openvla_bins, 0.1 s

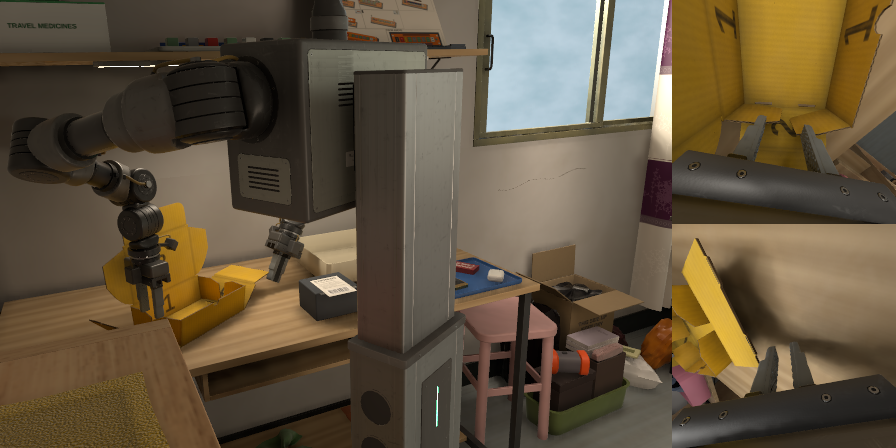R -176 151 1540, -32 93 -16, 55 32 77, 17. L -423 196 1245, 2 96 27, 78 15 -61, 47. Base. Camera 593, -3 -96 -27

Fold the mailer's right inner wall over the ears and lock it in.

119 126 136 130 120 125 40 129 128 130 127 123 125 97 128 128 128
